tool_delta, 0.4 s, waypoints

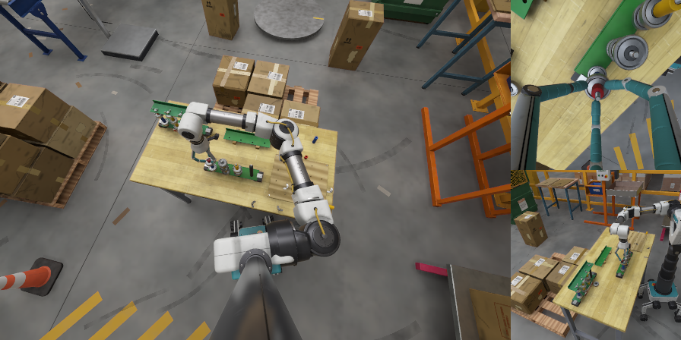R -247 880 400, -1 100 0, -9 0 -100, 31, tips 0 -21 200, 19 11 199, -19 11 199. Base. Camera 1046, 0 93 36, 100 0 0

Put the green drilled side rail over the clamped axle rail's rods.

R512482463501500493501t500499500i500501500m500500500 B500500500
